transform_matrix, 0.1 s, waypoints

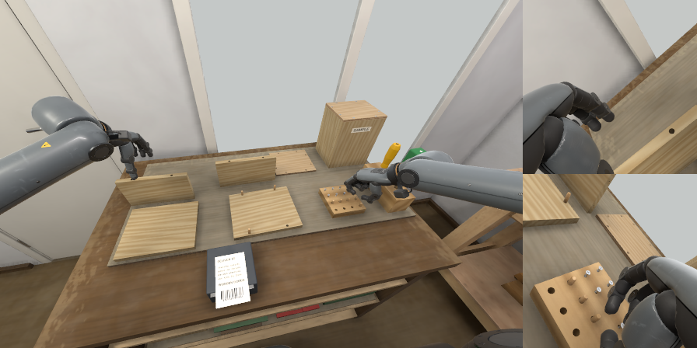R 507 -393 80, 0 1 -100, 88 48 1, 7, tips 17 30 107, 25 63 109, 6 44 75, -13 40 66. L 622 290 207, 0 0 -100, -100 5 0, 85, tips 17 4 124, 28 -97 125, 6 -98 124, -17 -97 121. Base. Head -8 43. Camera 132 -11 575, 73 -10 -68, -14 -99 0
right matrix: -0.481 0.877 0.004 0.507 0.877 0.481 0.007 -0.393 0.004 0.007 -1.000 0.080; gripper: 0.007; thumb: 0.017 0.030 0.107; index: 0.025 0.063 0.109; middle: 0.006 0.044 0.075; ring: -0.013 0.040 0.066
left matrix: -0.053 -0.999 0.003 0.622 -0.999 0.053 -0.003 0.290 0.003 -0.003 -1.000 0.207; gripper: 0.085; thumb: 0.017 0.004 0.124; index: 0.028 -0.097 0.125; middle: 0.006 -0.098 0.124; ring: -0.017 -0.097 0.121
base: 0.000 0.000 0.000
head: -0.137 0.749

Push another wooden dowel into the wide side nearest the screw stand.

right matrix: -0.464 0.886 0.001 0.501 0.886 0.464 0.001 -0.410 0.001 0.002 -1.000 0.069; gripper: 0.008
left matrix: -0.056 -0.998 0.002 0.622 -0.998 0.056 -0.001 0.289 0.001 -0.002 -1.000 0.207; gripper: 0.084; index: 0.028 -0.097 0.124; middle: 0.006 -0.099 0.124; ring: -0.018 -0.097 0.121
head: -0.137 0.744
